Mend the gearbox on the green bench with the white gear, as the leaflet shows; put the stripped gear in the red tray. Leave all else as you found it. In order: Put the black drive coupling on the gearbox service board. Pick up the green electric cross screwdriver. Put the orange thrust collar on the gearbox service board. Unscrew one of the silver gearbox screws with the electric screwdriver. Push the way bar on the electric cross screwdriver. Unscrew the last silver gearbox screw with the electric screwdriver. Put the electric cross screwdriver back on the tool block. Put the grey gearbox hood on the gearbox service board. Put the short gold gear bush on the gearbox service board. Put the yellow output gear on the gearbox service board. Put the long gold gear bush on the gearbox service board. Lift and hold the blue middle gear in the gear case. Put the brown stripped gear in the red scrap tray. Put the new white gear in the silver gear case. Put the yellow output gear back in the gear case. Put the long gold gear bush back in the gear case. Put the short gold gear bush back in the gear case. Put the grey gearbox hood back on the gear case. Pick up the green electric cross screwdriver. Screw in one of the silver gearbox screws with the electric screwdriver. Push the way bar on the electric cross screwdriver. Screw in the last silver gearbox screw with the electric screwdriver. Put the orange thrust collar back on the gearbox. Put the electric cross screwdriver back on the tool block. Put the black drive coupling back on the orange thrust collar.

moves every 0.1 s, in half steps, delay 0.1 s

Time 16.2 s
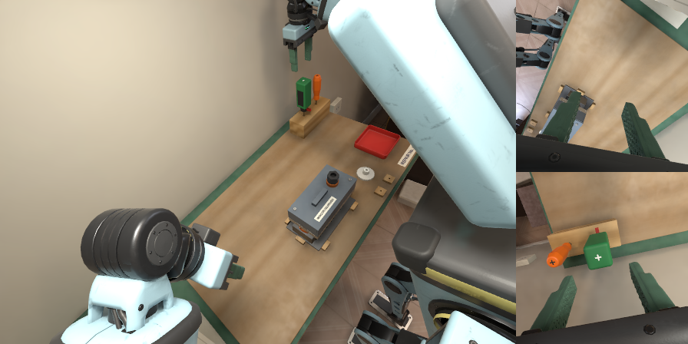C550 R518599439500600500432500426064e580566400 L465603283515598514410508543050e457591210

L514490522494520508500e491474532
L513488518494518508500e493476531
L512492516494514508500e494478527
L511492515495514510500e496480525
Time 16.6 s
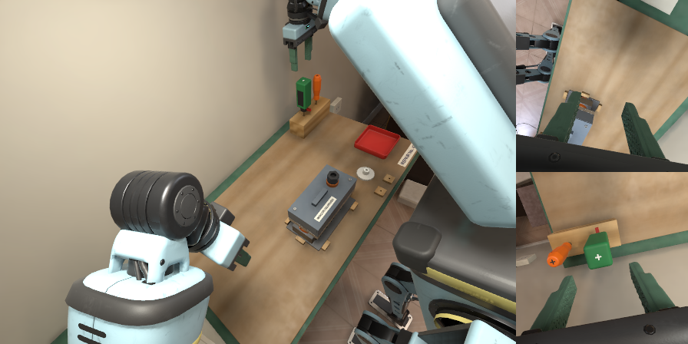C550 R518599439500600500432500426064e581566400 L469601288510599508417504556050e455585217

L509490513497512508500e498480521
L508492512495510507500e499476517
L507494510495510507500e499480520
L507494507497508506500e499486514
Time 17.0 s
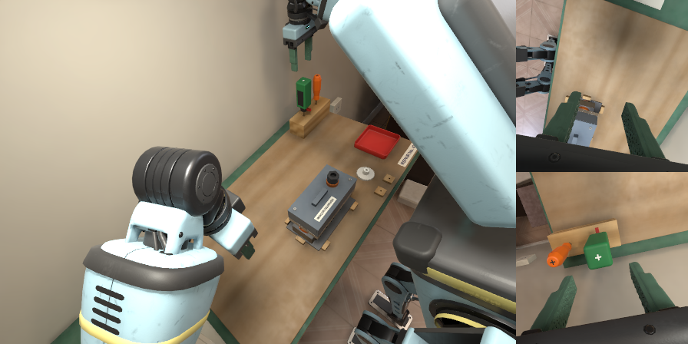C550 R518599439500600500432500426064e581566400 L471599291504600503422502563050e455580222

L504496504497506506500e500488508
L503496503498504504500
L503498503497502503500
L501498501499502501500
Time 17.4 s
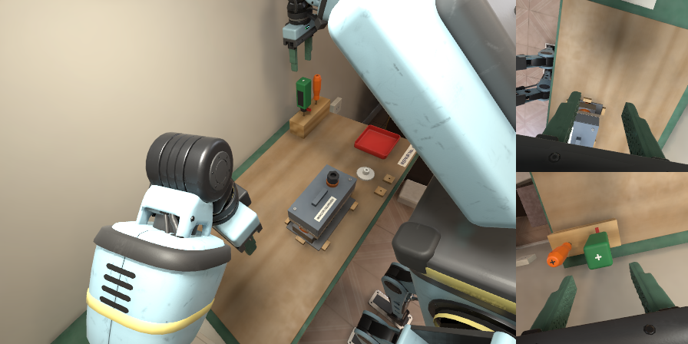C550 R518599439500600500432500426064e580566400 L472598292501600501426500567050e455578224

hold
hold
L512504511e501484504
Re501496499 L526510525e504472513
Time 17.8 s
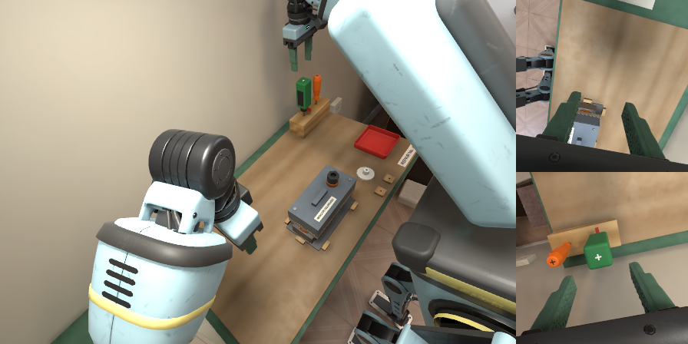C550 R518599439500600500432500426064e580566400 L472598292500600500426500568050e455577225

L546516545e505458533
L563524561e505456550
L573524572e506462575
L575528575e505480589
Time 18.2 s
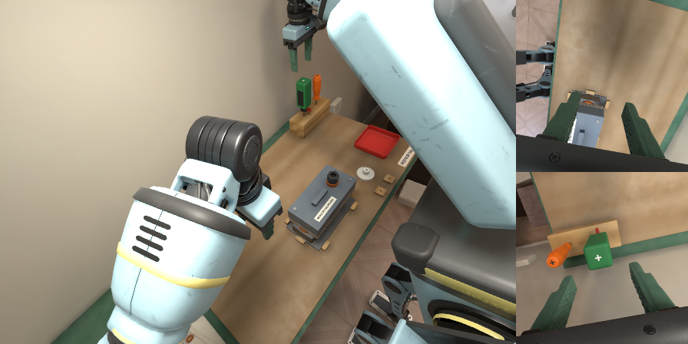C550 R518599439500600500432500426064e581565400 L479601299500600500426500568050e456569232

L577530576e511488598
L578530578e517490603
L578528575e525492602
L578528575
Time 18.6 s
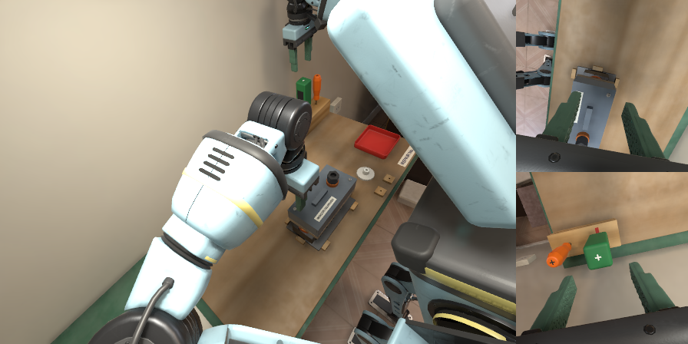C550 R518599439500600500432500426064e581565400 L498608317500600499426500567050e458565253

L578530575
L577528576
L574528573e548500589
L569526567
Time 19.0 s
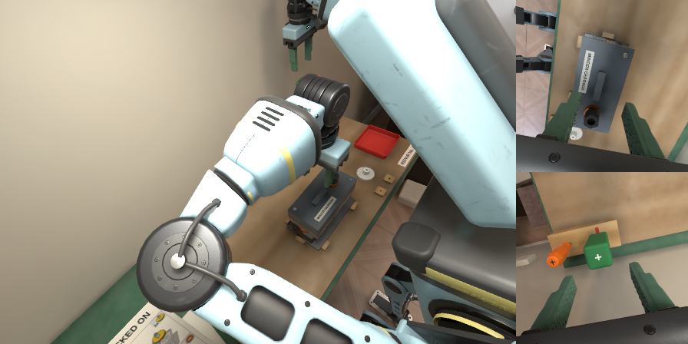C550 R518599439500600500432500426064e581565400 L515614334500600499426500567050e466565275

L553518549
L532512533
L513504515
L503502503
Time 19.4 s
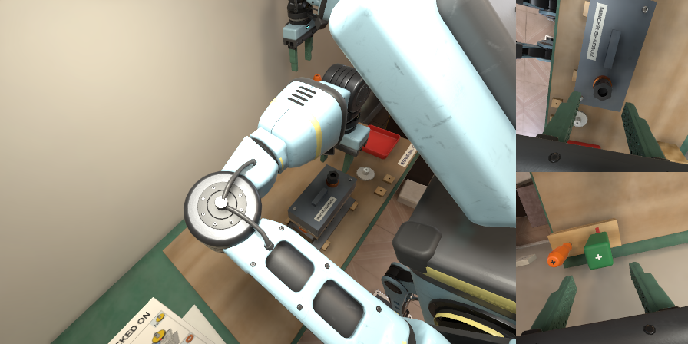C550 R518599439500600500432500426064e581565400 L527618345500600500426500567050e475566288

hold
hold
L500514500
L500530503
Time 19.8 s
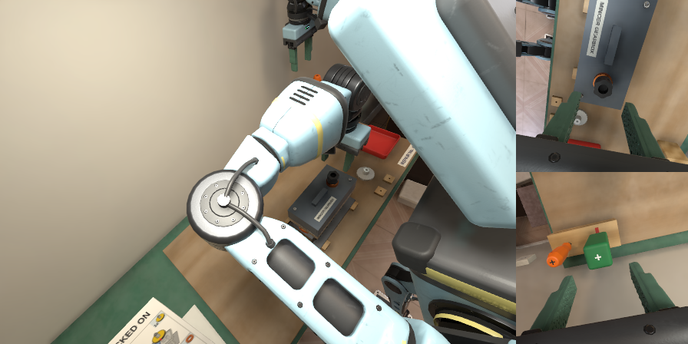C550 R518599439500600500432500426064e581565400 L528619346500600500426500567050e475566289

L498546504
L500554506
L500552503e497524506
L501542501e497518503
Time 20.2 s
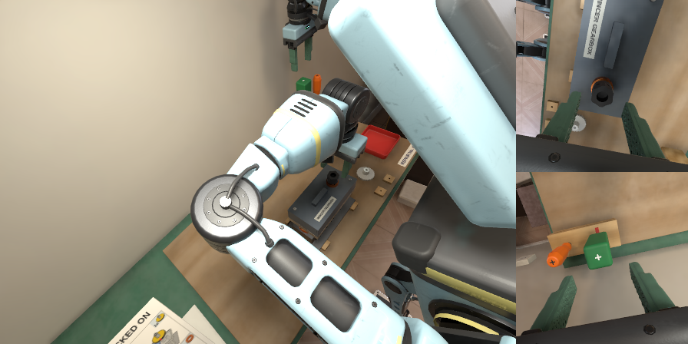C550 R518599439500600500432500426064e581565400 L528628346500600500426500568050e474572290

L500534500e501512504
L500528500e499512501
L500520500e499512501
hold
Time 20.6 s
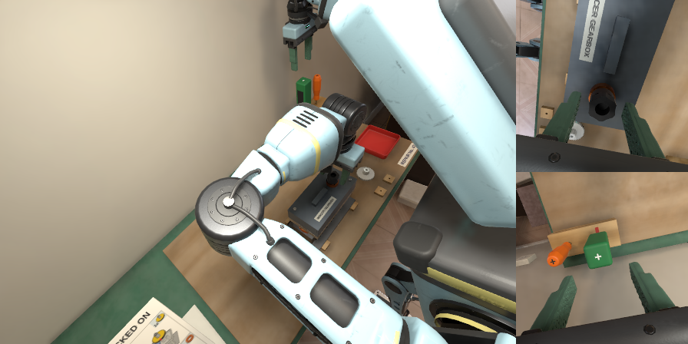C550 R518598439500600500432500426064e581565400 L528636346500600500426500568050e474575291

hold
L500500500500500500460
L500500500500500500460
L500500500500500500460
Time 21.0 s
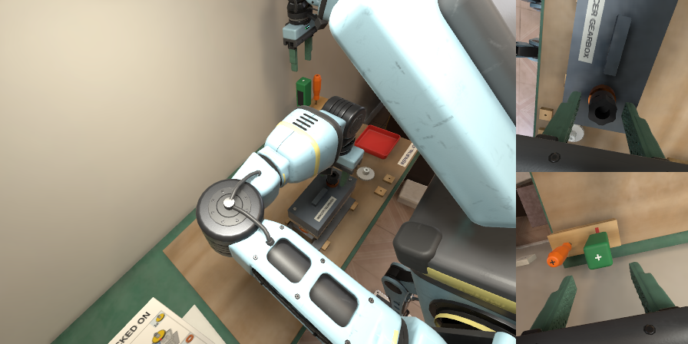C550 R518599439500600500432500426064e581565400 L528637347500600500426500568049e474575291

L500500500500500500465
hold
hold
L500498500
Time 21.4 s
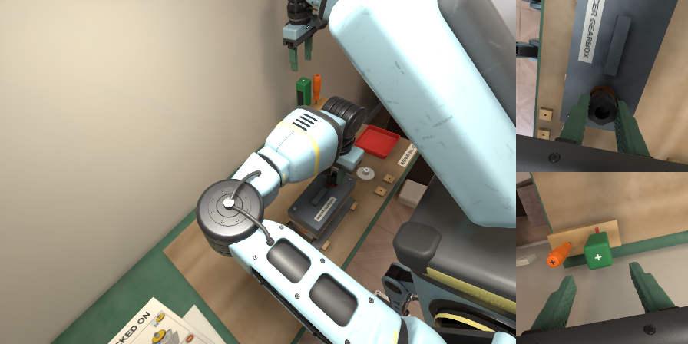C550 R518599439500600500432500426064e581565400 L528637347500600500426500568029e474575291

L500488500
L500478500
L499472499
L500468500
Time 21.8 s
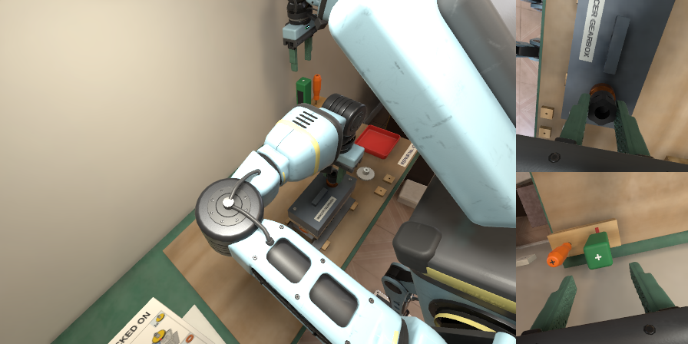C550 R518599439500600500432500426064e581565400 L528634347500600500426500568029e474574291

L500462500
L499456499
L491466490
L481484479
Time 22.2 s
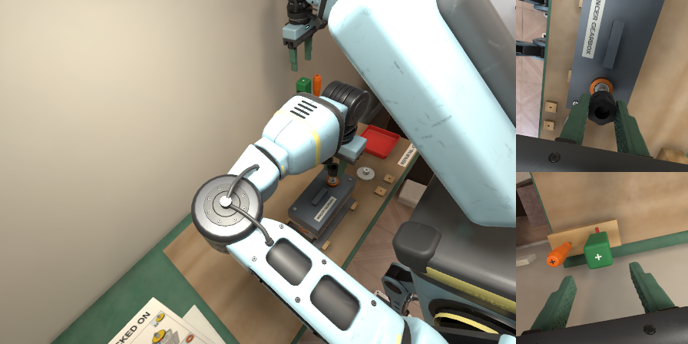C550 R518599439500600500432500426064e581565400 L527627346500600500426500568029e474571290

L462502461e468496459
L445516445
L435526434
L431530430
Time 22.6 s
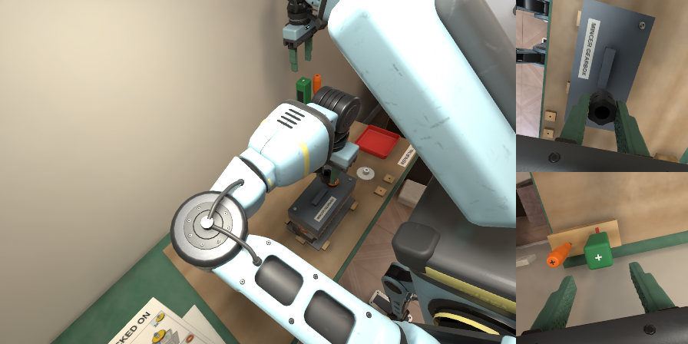C550 R518599439500600500432500426064e581566400 L520626339500600500426500568029e468570281

L430534428e456522413
L430534428e461520406
L434534430e468520405
L433538429
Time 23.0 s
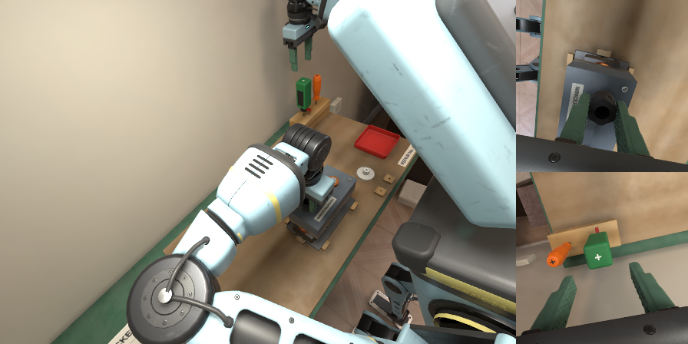C550 R518599439500600500432500426064e581565400 L505633323500600501426500568029e458575261

L433540431
L434546433
L438552437
L442560439
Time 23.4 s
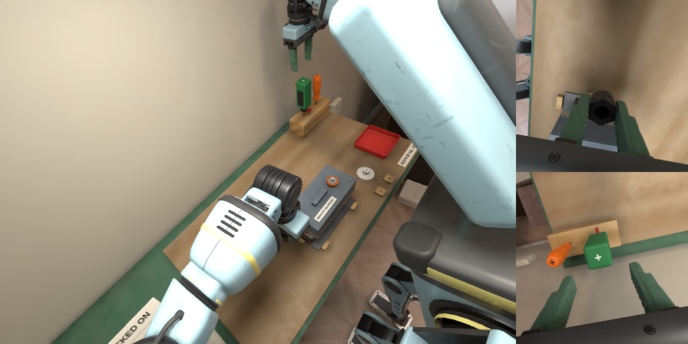C550 R518599439500600500432500426064e581565400 L490642308500600501426500568029e453582240

R500500500 L448568445e505528428
L456576454
L469572472499500501500
L484564485
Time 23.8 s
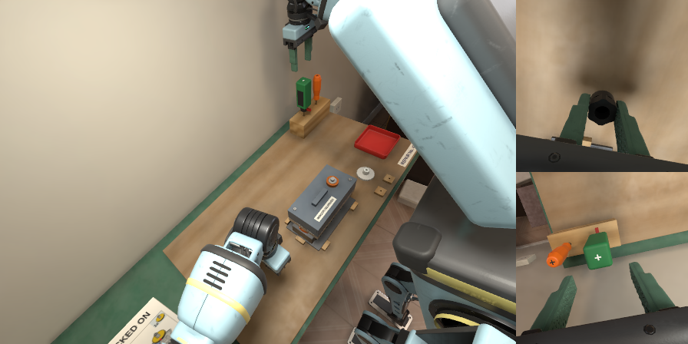C550 R518599439500600500432500426064e581565400 L478657296500600500426500568029e454589223

L495548494
L499530499
L500520500
L500518500
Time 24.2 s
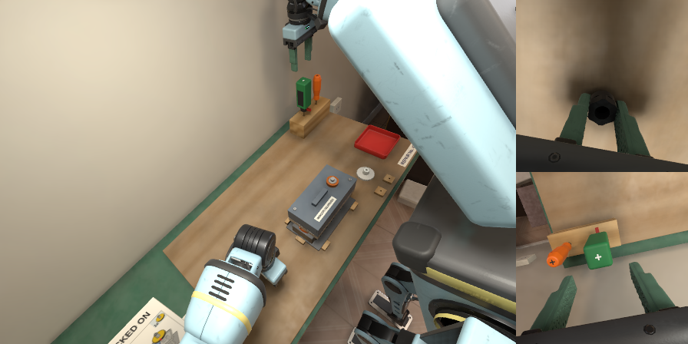C550 R518599439500600500432500426064e581565400 L476667294500600500426500568029e454594222

hold
L500506500
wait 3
L500500500
hold
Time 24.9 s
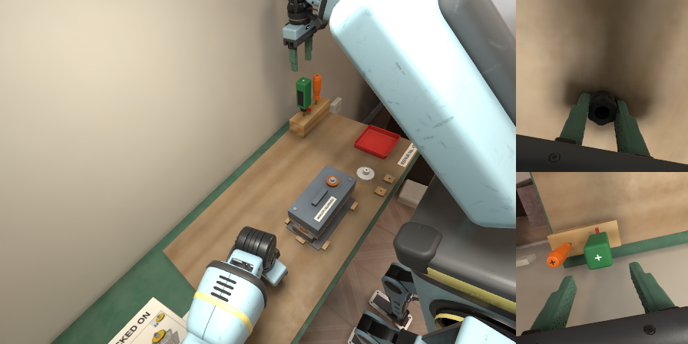C550 R518599439500600500432500426064e581565400 L476670294500600500426500568029e454595222

hold
hold
L500500500500500500521
hold
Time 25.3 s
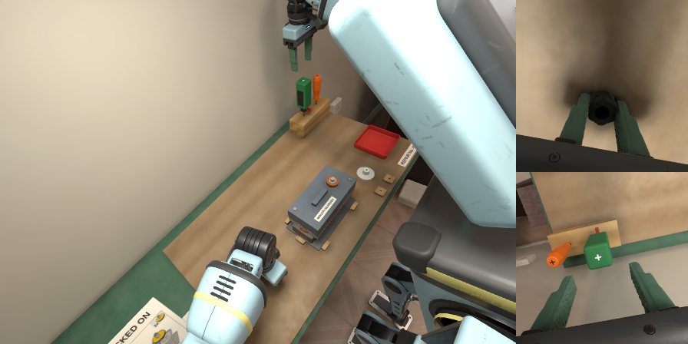C550 R518599439500600500432500426064e581565400 L476670294500600500426500568029e454595222

hold
hold
L500498500
L500492500
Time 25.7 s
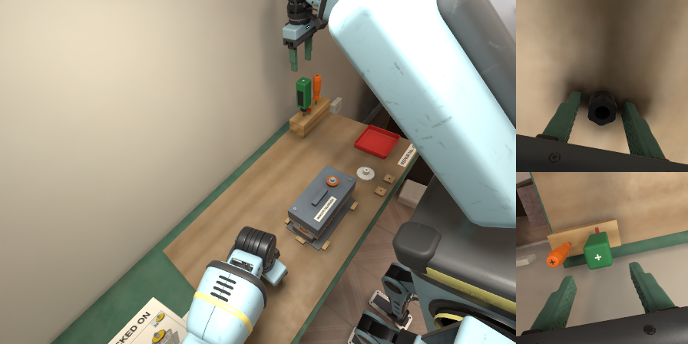C550 R518599439500600500432500426064e581565400 L476670294500600500426500568050e454595222

L501482501
L503466500
L503452500500500500503
L508438506
